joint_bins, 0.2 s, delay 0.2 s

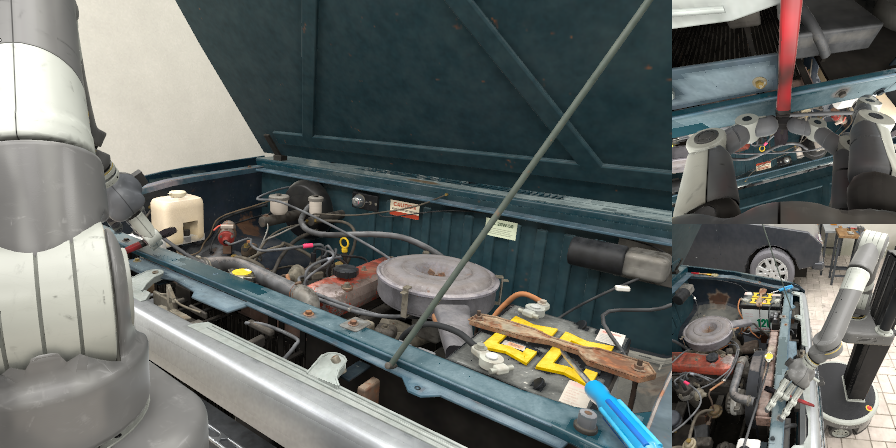R joints -70 30 -6 102 -56 37 10, 441 549 924, 55 18 -81, 5 97 25, 10, tips 0 -20 159, 30 103 173, 0 14 161, -30 99 175. Torso joints 680. Camera -61 -403 1228, 74 62 -25, 65 -76 4

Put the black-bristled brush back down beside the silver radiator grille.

128 128 128 128 128 128 128 19 128 121 131 128 126 129 128 139 134 128 128 128 128
